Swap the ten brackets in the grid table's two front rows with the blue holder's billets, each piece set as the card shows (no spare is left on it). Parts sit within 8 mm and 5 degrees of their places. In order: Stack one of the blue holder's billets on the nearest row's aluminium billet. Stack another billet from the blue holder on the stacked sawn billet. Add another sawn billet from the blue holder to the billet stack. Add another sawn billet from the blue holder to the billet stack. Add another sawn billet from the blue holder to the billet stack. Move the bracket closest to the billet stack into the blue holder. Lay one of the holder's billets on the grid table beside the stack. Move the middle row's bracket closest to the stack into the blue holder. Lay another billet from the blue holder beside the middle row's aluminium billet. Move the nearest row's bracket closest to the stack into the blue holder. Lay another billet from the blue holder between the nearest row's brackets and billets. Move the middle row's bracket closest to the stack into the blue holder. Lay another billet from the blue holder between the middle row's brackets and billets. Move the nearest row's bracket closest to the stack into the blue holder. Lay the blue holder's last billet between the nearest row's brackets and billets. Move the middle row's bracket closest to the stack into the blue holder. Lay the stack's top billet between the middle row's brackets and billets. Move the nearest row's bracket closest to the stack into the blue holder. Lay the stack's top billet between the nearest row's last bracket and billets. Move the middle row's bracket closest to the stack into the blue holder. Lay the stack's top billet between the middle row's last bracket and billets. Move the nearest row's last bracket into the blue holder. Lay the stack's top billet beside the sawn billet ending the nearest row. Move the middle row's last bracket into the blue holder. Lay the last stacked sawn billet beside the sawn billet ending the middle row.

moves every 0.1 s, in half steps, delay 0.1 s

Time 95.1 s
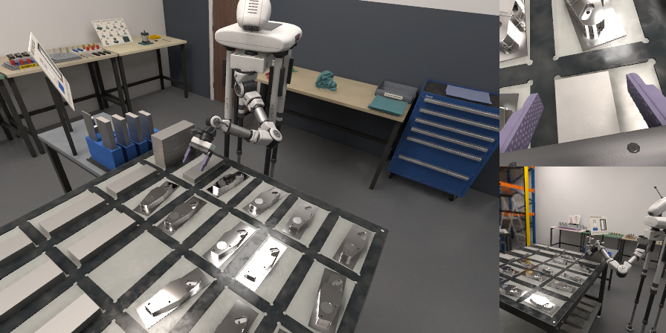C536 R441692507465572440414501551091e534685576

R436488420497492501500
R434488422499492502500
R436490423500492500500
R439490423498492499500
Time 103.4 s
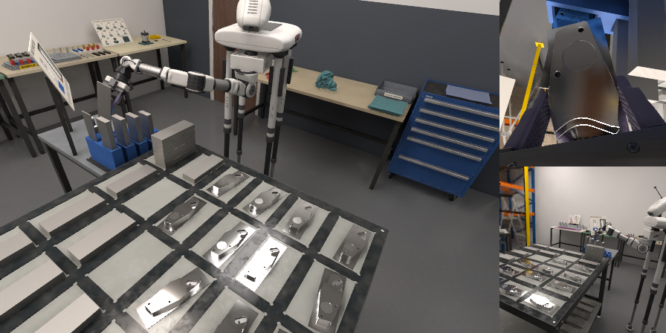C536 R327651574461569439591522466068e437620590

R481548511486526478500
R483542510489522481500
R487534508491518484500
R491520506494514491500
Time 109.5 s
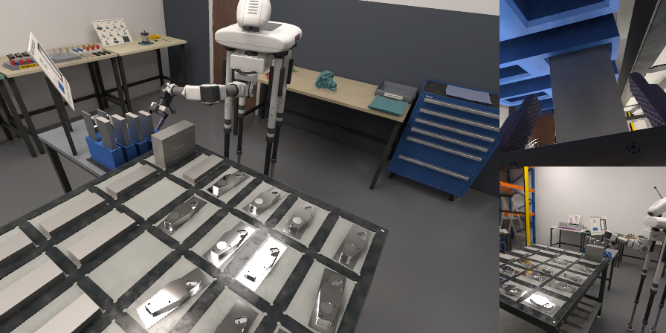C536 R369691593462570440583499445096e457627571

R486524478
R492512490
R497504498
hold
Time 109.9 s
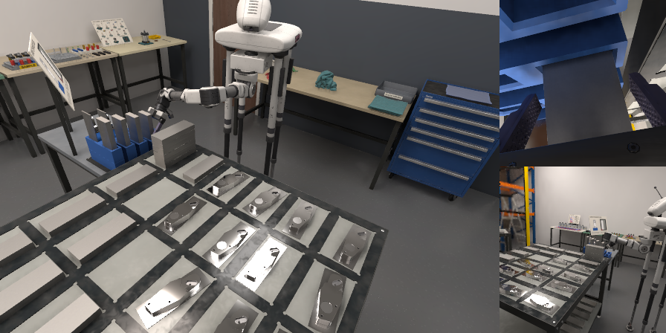C536 R367694591461570440583499444096e457629571

R500500500500500500460
R500500500500500500460
R500500500500500500460
hold
R500500500500500500460
R500500500500500500460
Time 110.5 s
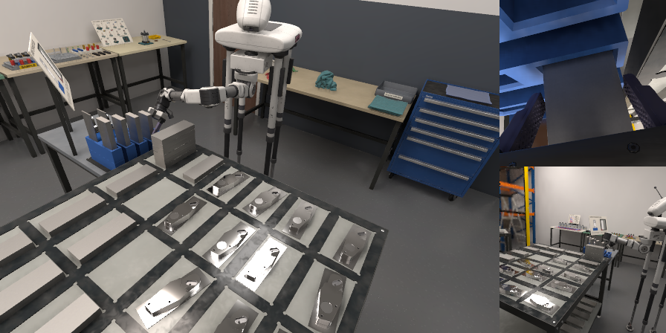C536 R368694590461570440583499445075e457629571

R500500500500500500490
R500500500500500500490
R500496500500500500490
R500480500
R500458500
R500426500
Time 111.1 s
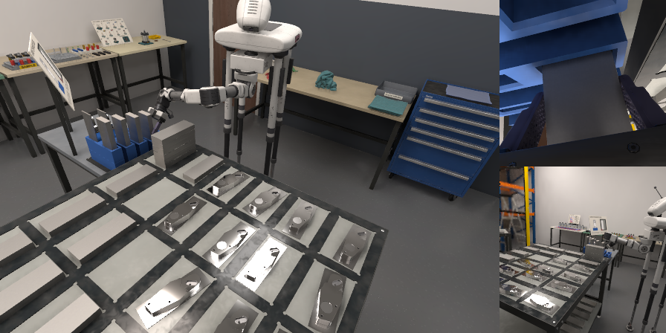C536 R368693590462571441583498445075e458627571

R502402504e512458503
R502410504e512462503
R501434503
R502464501
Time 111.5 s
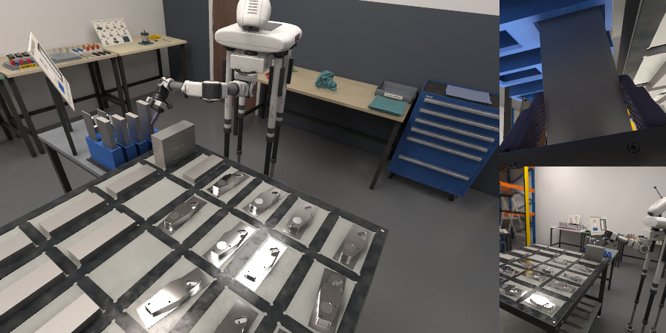C536 R368676591462571441583499444075e460620572

R500482500
hold
hold
R507490497499496504500
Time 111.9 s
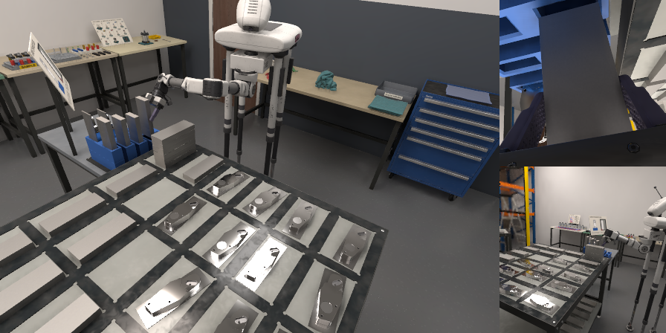C536 R367674591462571441583499445075e461619572

R514486493500494507500
R527480485503490509500
R537474477507484514500
R547468469511478519500
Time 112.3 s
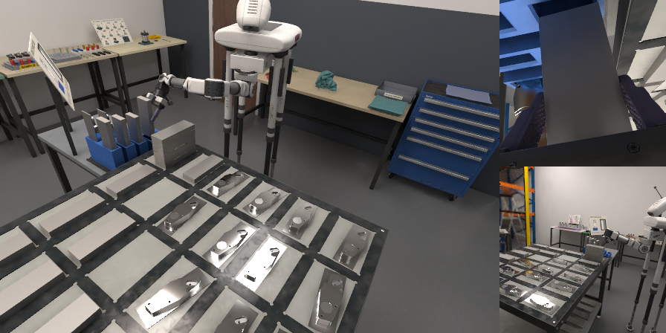C536 R371672588462571441586505450075e467618569

R552466463513474521500
R554466459513474521500
R551466460514474522500
R546464456513472523500e567514480
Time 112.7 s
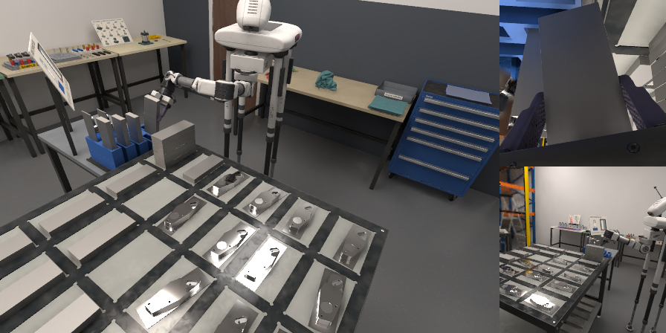C536 R383666580462571441592523468075e481619564

R540464455513472523500e559518484
R536466454513472523500e554516488
R530466452514474522500e549512492
R522468452513474521500e541512494
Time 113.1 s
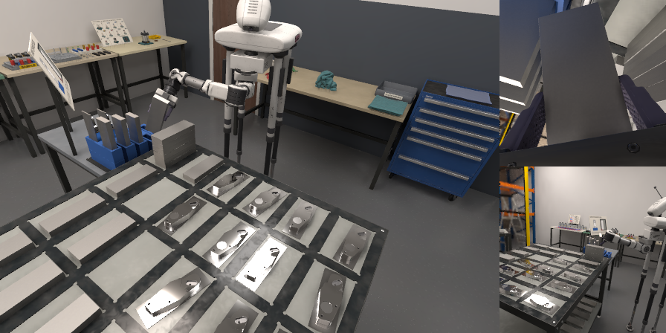C536 R391660570462571441591541491075e493623561

R516468451512472522500e532512495
R512470450513472523500e529514496
R510470449513474523500
R509470448513474523500
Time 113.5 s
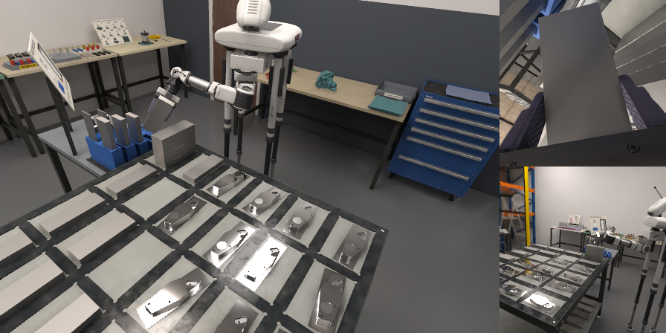C536 R394655559462571441582556514075e500627560

R506472448513474523500
R506476448514472522500
R504476447513472521500
R504478447512474522500
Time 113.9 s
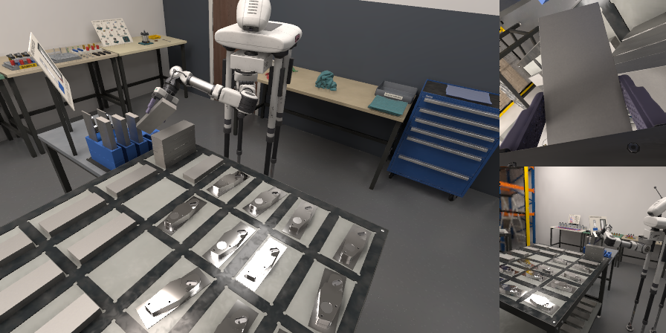C536 R396651547462572442566565537075e503631560

R504482447513474523500
R505486446513474523500
R505490446513474523500
R508496445513472521500
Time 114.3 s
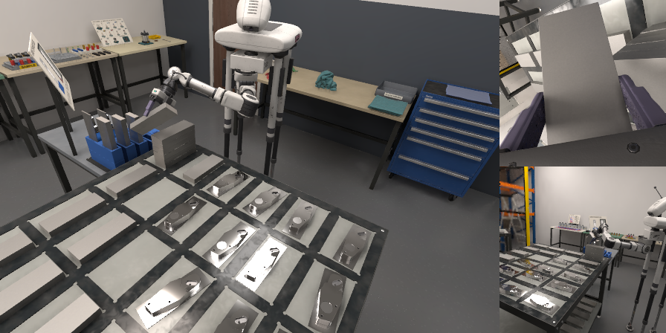C536 R396649535461571442545570555075e504635559

R511502445514472522500
R514506444513474523500e508536498
R515510442513474523500
R514514444513474523500
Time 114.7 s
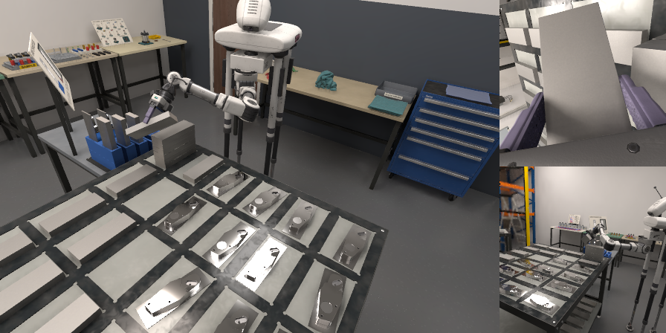C536 R399651522461571442520568570075e506643559

R515518445513474521500
R517522446513474521500
R517526446513472523500
R519530447513474523500
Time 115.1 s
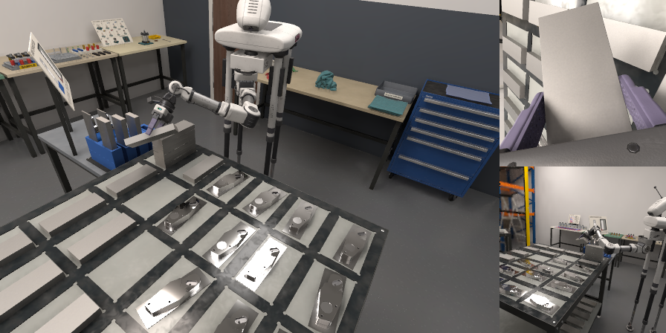C536 R402657509462571441494562579075e507650559

R519532447514474522500
R520534449514474522500
R519536450513474523500
R521538451513472523500
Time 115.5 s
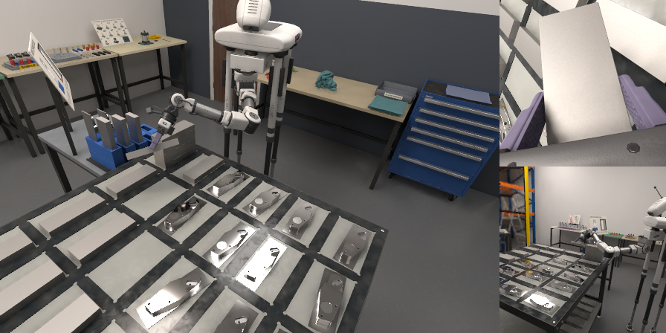C536 R406666497461571441468549581075e508658560

R520540453514472522500
R519542455514474522500
R519544455512474522500
R519544455512474522500
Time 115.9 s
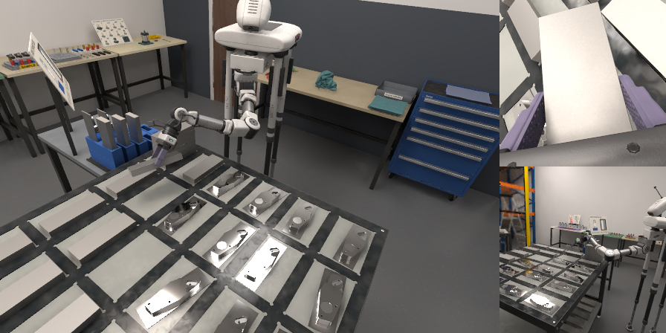C536 R410677486462571441445533576075e507666562

R519546455513474523500
R517546456513474523500
R516544458514476522500
R513536463511478519500
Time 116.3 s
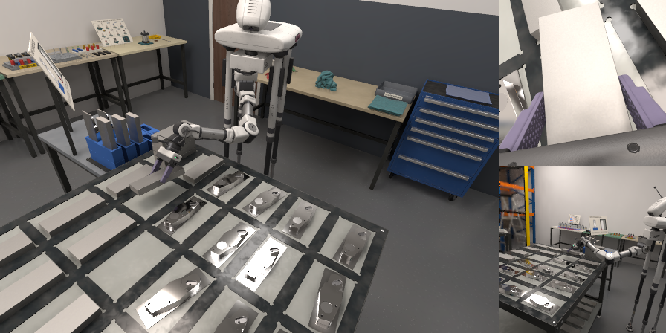C536 R414690475462571441426514566075e505673564

R512528472509482516500
R507514483505488511500
R504502491502494508500
R499496497499498504500
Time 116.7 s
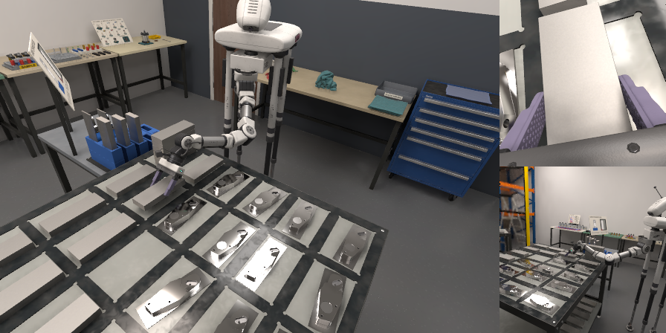C536 R417697469462571441418503556075e503675565

hold
R499490504
hold
R502492504
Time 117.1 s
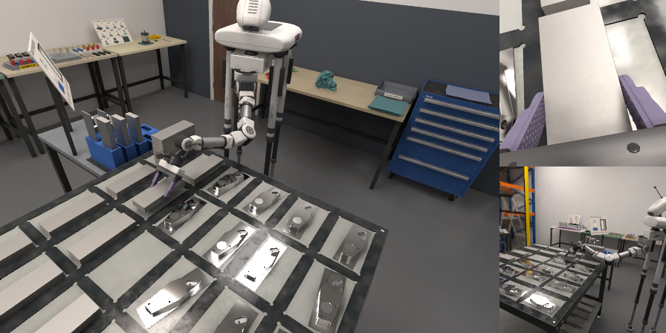C536 R416697469461571441417502556075e503675565

R502504504
R502518504
R502524504499500502500
R501518503
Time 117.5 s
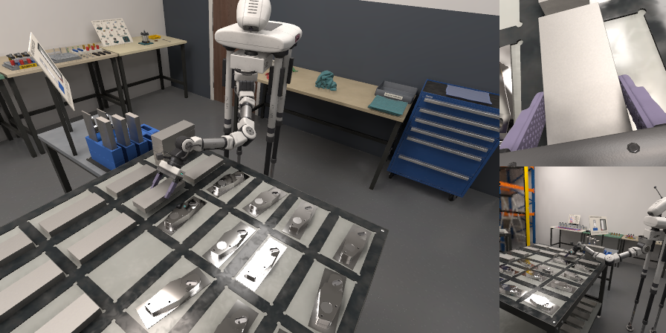C536 R417701469461571441417502556075e503678566

R502508504
R505500503
R508494503
R509498501499500502513
